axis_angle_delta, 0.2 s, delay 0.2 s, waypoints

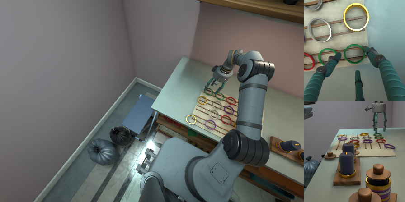R 678 50 55, 0 -1 -100, -54 84 0, 76. Base. Camera -2 201 789, 43 24 -87, 49 -87 0

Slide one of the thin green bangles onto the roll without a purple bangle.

position: -0.6 0.2 -1.8; rotation: 0.67 0.61 0.42 0.7
base: 0.0 0.0 0.0
